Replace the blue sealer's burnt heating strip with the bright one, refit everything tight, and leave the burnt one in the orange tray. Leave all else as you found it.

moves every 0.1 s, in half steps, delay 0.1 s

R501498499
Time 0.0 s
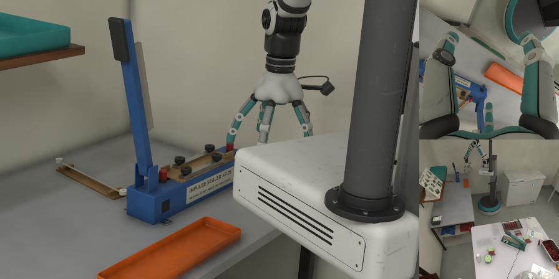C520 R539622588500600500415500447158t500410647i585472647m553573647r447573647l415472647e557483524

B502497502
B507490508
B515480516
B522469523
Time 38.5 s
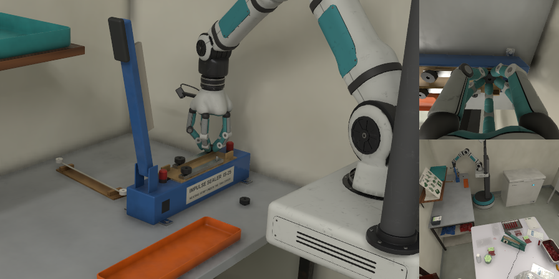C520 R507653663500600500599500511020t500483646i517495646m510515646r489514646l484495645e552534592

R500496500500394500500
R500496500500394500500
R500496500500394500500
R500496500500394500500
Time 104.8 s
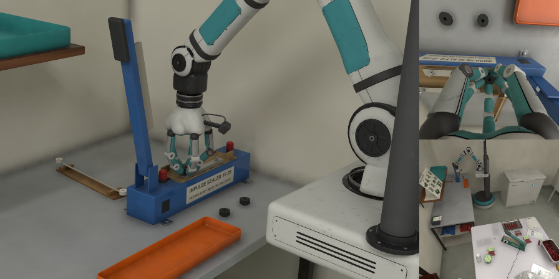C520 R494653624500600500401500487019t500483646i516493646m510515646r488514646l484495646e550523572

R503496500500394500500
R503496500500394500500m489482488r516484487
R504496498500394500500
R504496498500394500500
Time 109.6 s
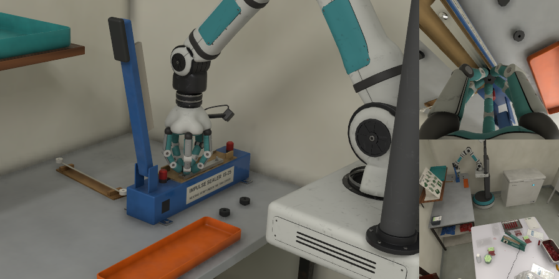C520 R493653624500600500454500411019t500484646i517494646m511515646r489514646l483495646e550523572

R504496498500396500500
R504496498500396500500t500507496i489503494m494490494r508492494l511504494
R504496498500394500500t500501500i499500500m499499500r501499500l501500500
R504496498500410500500t500499500i501500500m500501500r500501500l499500500
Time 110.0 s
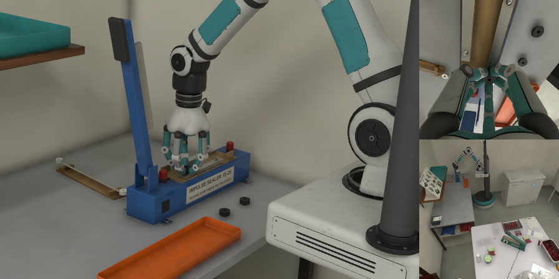C520 R493653624500600500529500404019t500483646i517493646m511515646r489514646l483495646e550523572

R504498498500450500500r500501500
Rt500500499i500500499m501500499r500501499l500501499
Rt500500499i501500499m501501499l500500499
Rt500496499i504499499m503503500r498504499l496499499
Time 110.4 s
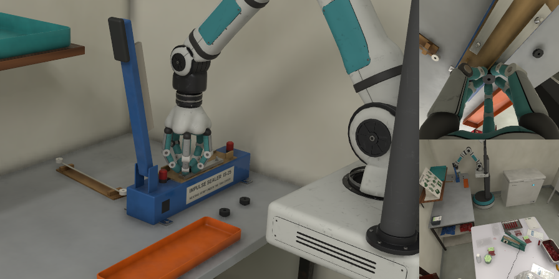C520 R493653624500600500558500418023t500481646i519493646m512516646r487515646l481494647e550523572

R503498500500508500500t500493500i506498500m504505501r497506501l494498500
R503498500500544500500t500493500i505499501m503504501
R503498500499582501500t500496501r499503501
R503498500499600501500
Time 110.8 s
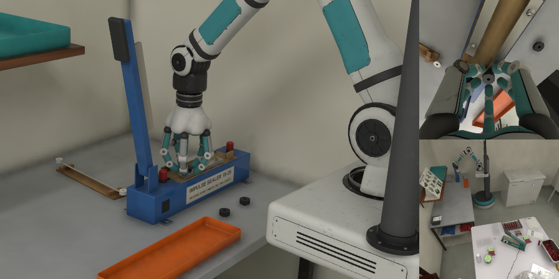C520 R494653624501600500539500408035t500474646i524492646m515520646r485520646l476492646e550523572

R501498501500604500500m500501500
R501498501500606500500
R501498499500606500500
R503498500500606500500
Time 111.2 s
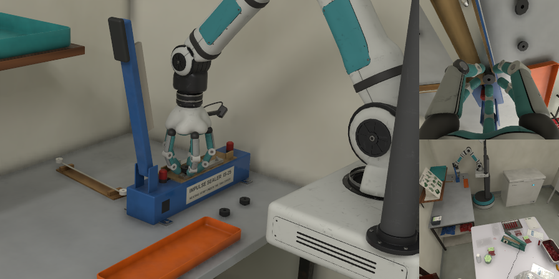C520 R494653624500600500463500407036t500473647i524492647m515521646r485521646l475492647e550523572

R503498500500604500500
R503498500500604500500
R503498500500606500500
R503498500500606500500
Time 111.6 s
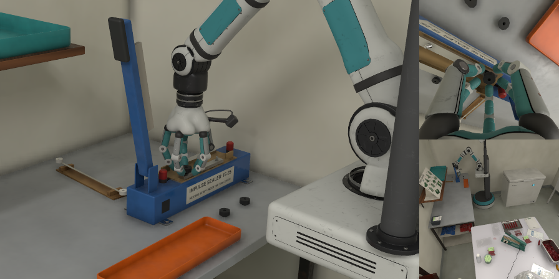C520 R494653624500600500409500459036t500474647i524492647m515521646r485521646l475492647e550523572

R503498500500606500500
R501498499500604500500
R500498500500604500500
R501498501500606500500t500503500i497501500m499498500r501498500l503501500
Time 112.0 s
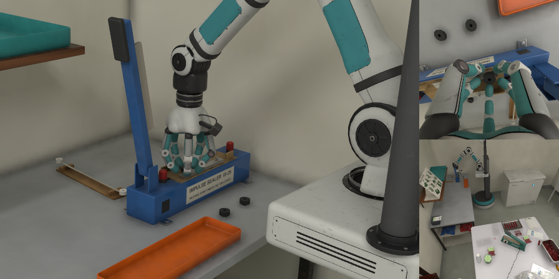C520 R494653624500600500406500535036t500474647i524492647m515521646r485521646l475492647e550523572

R503498500500606500500t500506500i495502500m497495500r503495500l506502500
R503498500501606501500t500509500i495502500m495492500r505493500l509503500
R503498500501604501500t500505500i495502500m497496500r503496500l505501500
R503498500499584501500t500505500i495502500m497496500r503496500l505501500
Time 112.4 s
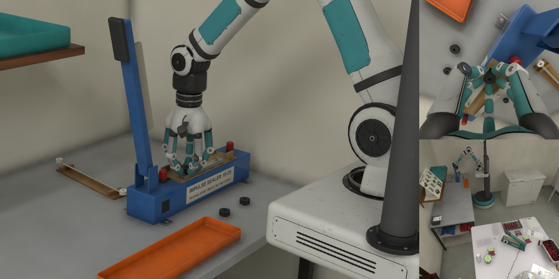C520 R493653624500600501458500591024t500480647i520494647m512516647r488516647l481494647e550523572

R503500500499510501500t500503498i496501498m496496497r502497498l505501498
R503500500500436500500t500509495i489504493m491490492r507490493l512504493
R503498500500402500500t500514492i482505489m487484488r512485489l519507488
R503498500500394500500t500514492i481505488m486483487r513484488l520508487
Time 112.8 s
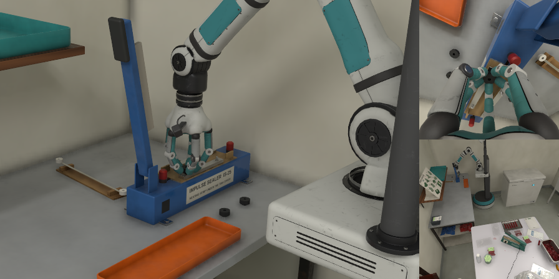C520 R493653624500600500452500588020t500483646i517495646m511515646r489514646l483494646e550523572

R503496500500394500500m487483488l519508488
R503496500500394500500l518509488
R503496500500394500500i482503489
R503496500500396500500
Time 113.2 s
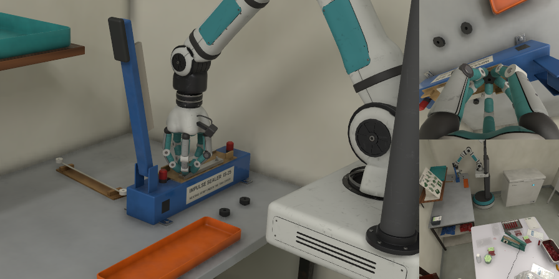C520 R494653624500600500404500529019t500483646i517496646m511514646r489514646l484494646e550523572

R503496500500396500500
R503496500500394500500
R503496500500394500500l518510488
R503496500500394500500
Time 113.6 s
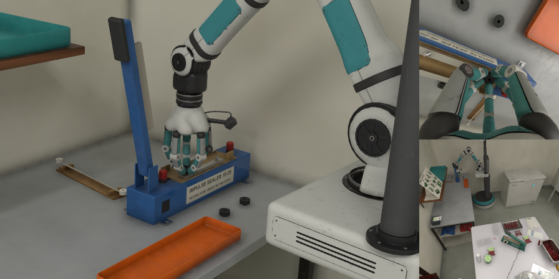C520 R494653624500600500412500453019t500483646i517495645m511514646r489514646l484494646e550523572

R503496500500394500500
R503494500500394500500
R504492498500394500500
R504492498500396500500
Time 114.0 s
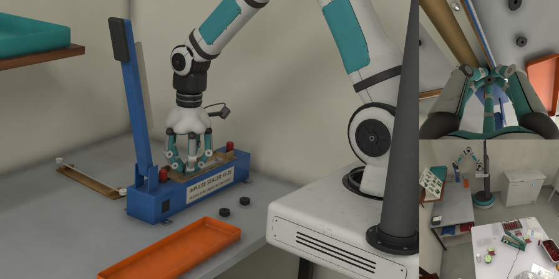C520 R493653624500600500470500405019t500483646i517495645m512514646r490514646l484494646e550523572

R503494500500396500500i482503490m486484488l518510488
R503496500500394500500
R503496500500406500500
R503496500500446500500
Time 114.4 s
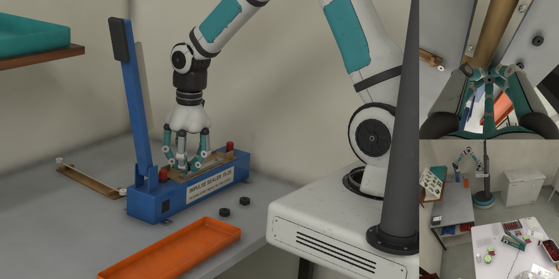C520 R493651624500600500545500411019t500483646i517495646m512514646r490514646l483495646e551523572

hold
Rm485485488l518511488
hold
R504490498
R504462498
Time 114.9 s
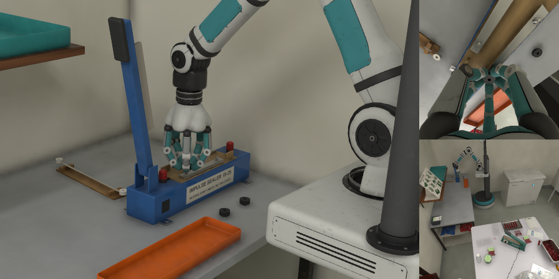C520 R493651624500600500558500418019t500483646i517495646m512514646r490514646l483495646e551523572

R517444496500514500500
R554458484500550500500
R592486472500584500500
R607498467500598500500
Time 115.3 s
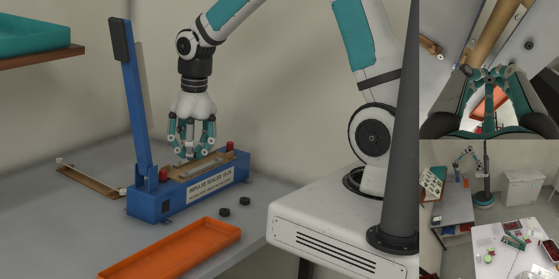C520 R498643622500600500544500410019t500483646i517495646m512514646r490514646l483495646e557518567

R609504468500602500500
R606518468500602500500i483503490m484485487
R596540470500600500500
R578566475499600499500
